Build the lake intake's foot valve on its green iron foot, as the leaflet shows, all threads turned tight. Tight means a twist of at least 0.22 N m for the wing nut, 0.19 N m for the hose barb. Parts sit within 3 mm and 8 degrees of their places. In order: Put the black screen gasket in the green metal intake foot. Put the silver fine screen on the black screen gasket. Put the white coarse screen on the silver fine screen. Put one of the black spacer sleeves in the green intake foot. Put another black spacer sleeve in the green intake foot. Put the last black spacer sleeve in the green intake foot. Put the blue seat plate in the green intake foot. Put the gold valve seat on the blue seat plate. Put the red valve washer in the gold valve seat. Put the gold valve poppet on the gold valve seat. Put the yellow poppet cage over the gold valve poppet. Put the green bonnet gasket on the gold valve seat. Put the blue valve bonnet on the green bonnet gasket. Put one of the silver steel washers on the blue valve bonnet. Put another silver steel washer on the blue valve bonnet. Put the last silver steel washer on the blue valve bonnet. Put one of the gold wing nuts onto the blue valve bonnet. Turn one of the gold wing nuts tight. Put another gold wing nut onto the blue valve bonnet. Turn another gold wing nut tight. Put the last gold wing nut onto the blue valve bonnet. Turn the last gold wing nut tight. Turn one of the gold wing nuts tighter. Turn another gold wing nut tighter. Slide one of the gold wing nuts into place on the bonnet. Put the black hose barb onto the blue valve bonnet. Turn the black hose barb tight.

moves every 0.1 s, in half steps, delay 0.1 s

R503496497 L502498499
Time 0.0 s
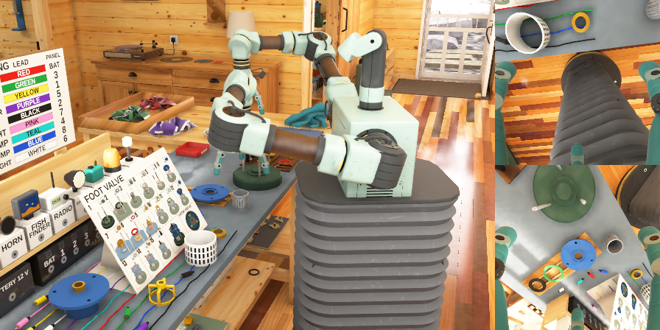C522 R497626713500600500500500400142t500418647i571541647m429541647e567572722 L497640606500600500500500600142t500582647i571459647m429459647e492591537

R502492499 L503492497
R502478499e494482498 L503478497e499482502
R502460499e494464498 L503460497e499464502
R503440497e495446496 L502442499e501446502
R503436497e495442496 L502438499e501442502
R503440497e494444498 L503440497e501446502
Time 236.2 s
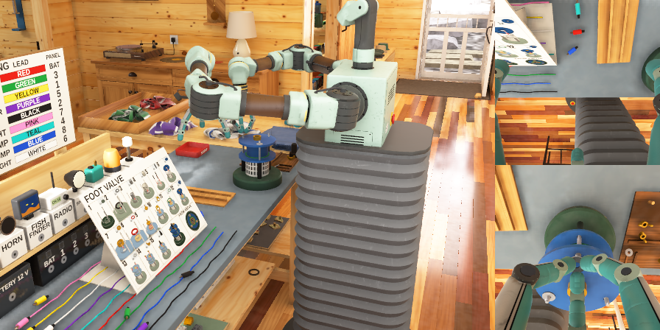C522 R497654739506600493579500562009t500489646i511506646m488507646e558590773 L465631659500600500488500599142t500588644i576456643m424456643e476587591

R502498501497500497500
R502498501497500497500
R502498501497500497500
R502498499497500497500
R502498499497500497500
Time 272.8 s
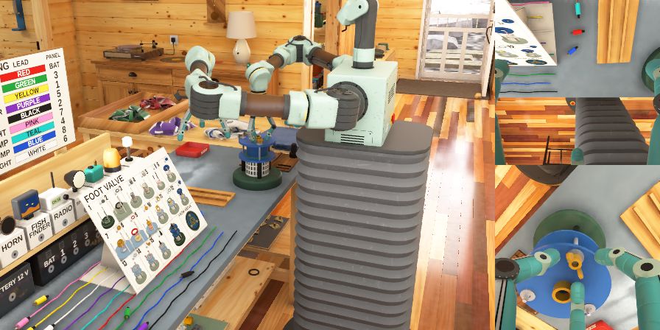C522 R512656719500600500400500508046t500469646i527516646m473515647e557581771 L465631659500600500488500599142t500588644i576456643m424456643e476587591

hold
Rm499500500
hold
R502498501
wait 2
R498498501500508500500t500505500i496498500m505498500
R494498505500518500500
R496498505500540500500t500505500i496498500m505498500
R501498504500564500500m503498499
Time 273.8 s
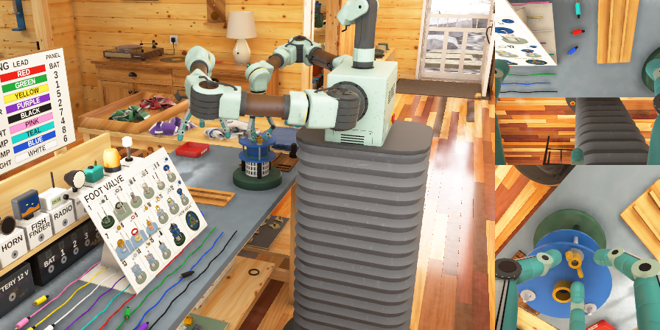C522 R512656719500600500401500512041t500472646i525514646m475514647e557581771 L465631659500600500488500599142t500588644i576456643m424456643e476587591

R507498504500596500500t500506498i492495497m508495497
R510498503500618500500t500502499i498499499m503498499
R512498501500634500500t500500501i500500501m499501501
R510498501502640501500t500499501
R509498498502642501500t500499501i502501501
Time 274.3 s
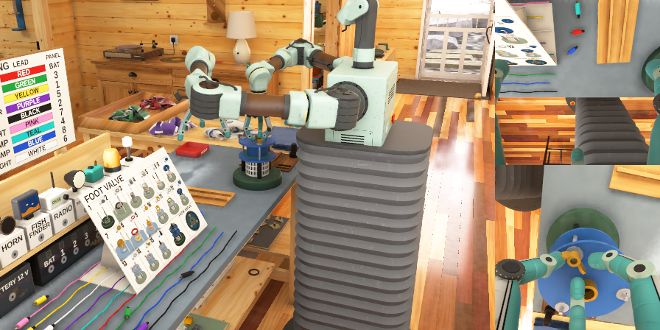C522 R513656720500600500431500572031t500475646i520512645m481511645e558585773 L465631659500600500488500599142t500588644i576456643m424456643e476587591

R509498496502642501500
R510498495500642500500
R508498494500642500500
R506498493500642500500
R506498493500642500500e498542501
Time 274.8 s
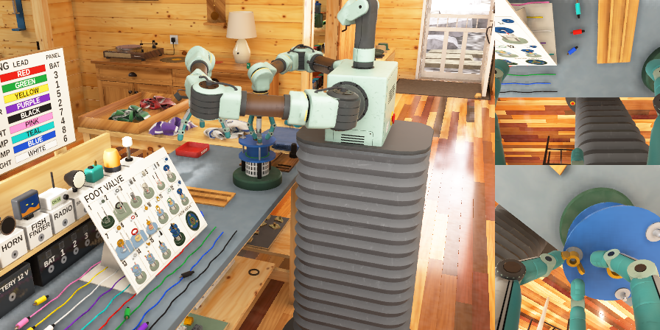C522 R515656720500600500537500593035t500474647i522513646m478513647e559593774 L465631659500600500488500599142t500588644i576456643m424456643e476587591

R504498493502642501500e496544499 Le499502502
R504498493502640501500
R503498490502640501500t500501499
R500500492500642500500
R500500492500642500500
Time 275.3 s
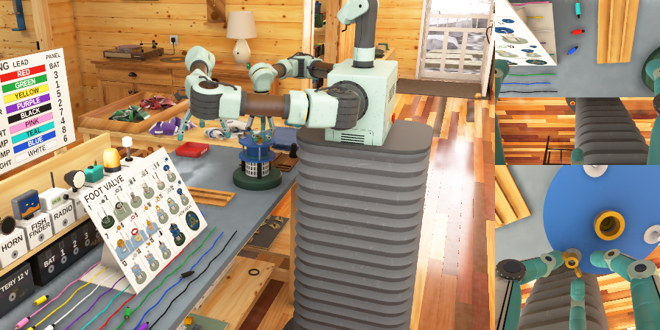C522 R515656718500600500599500515035t500474647i522513646m478513647e558601773 L465631659500600500488500599142t500588644i576456643m424456643e476587591

R500498494500642500500
R500498494500642500500
R500498494500642500500
R497498495500642500500t500499500
R497498495500642500500
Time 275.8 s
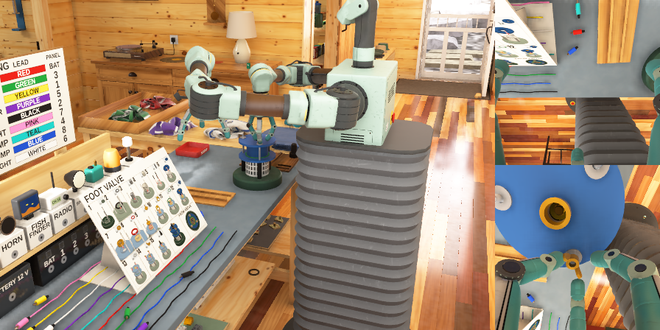C522 R515656717500600500571500429035t500475646i522513646m478513647e557608772 L465631659500600500488500599142t500588644i576456643m424456643e476587591

R497498495500642500500e491528489
R497498495501640498500t500500501e490516491
R497498497501640498500e493504496
R496498499500642500500
R496498501502642501500
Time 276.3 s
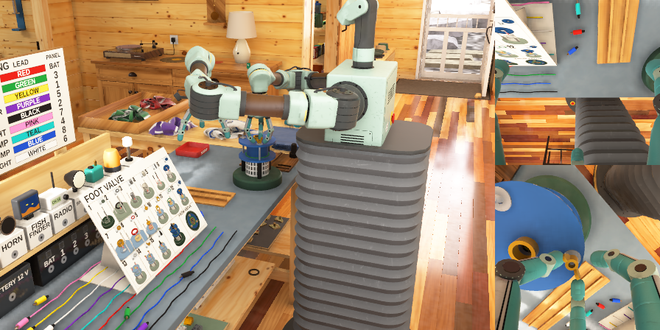C522 R513656716500600500475500403035t500474647i522513646m478513647e555613770 L465631659500600500488500599142t500588644i576456643m424456643e476587591

R495498503500642500500
R494498505500642500500
R496500505500634500500e497546482
R498498501500596500500
Rt500501499
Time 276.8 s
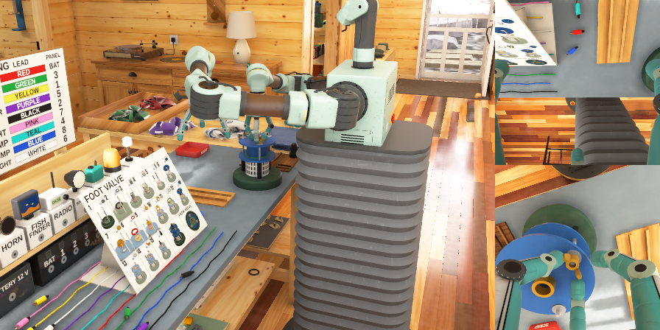C522 R512656718500600500402500481035t500474647i522513646m478513647e555621767 L465631659500600500488500599142t500588644i576456643m424456643e476587591

R501498498
hold
hold
hold
R501496496500474500500t500497500i503502500m497501500
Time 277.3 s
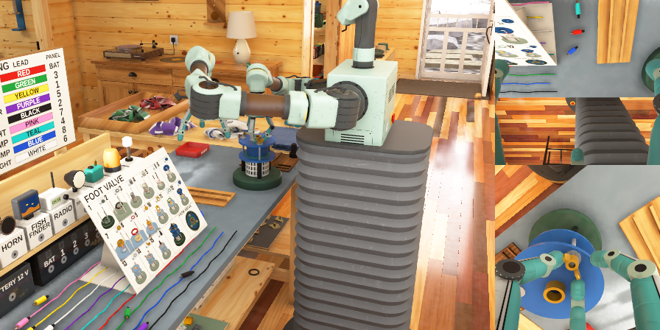C522 R512657718500600500400500494035t500474647i522513646m478513647e555622767 L465631659500600500488500599142t500588644i576456643m424456643e476587591

R504496495500442500500t500496500e498476508
R506496493500404500500t500496500m497501500
R509496496500378500500t500498500
R513496500500364500500
R512498503500358500500t500501500
